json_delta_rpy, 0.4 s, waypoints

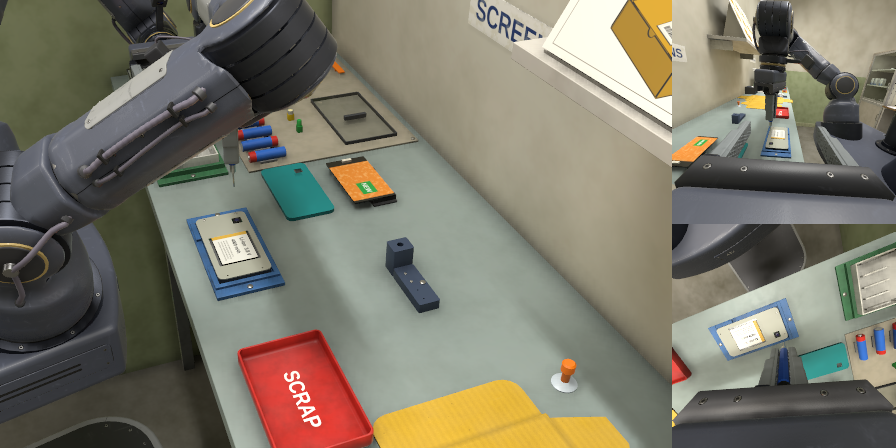R 370 -74 124, 0 0 -100, 46 89 0, 12. L 371 100 164, -21 -98 0, -98 21 0, 94. Base. Camera -14 -908 640, 46 68 -58, 83 -55 1

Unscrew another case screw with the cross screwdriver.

{"right": {"position": {"x": -0.3, "y": -0.2, "z": -12.4}, "rotation": {"roll": 0.2, "pitch": -0.3, "yaw": -42.7}, "grip": 0.00}, "left": {"position": {"x": -0.2, "y": 0.2, "z": -0.1}}, "base": {"forward": -0.1, "left": -0.1, "turn_left": 0.0}}
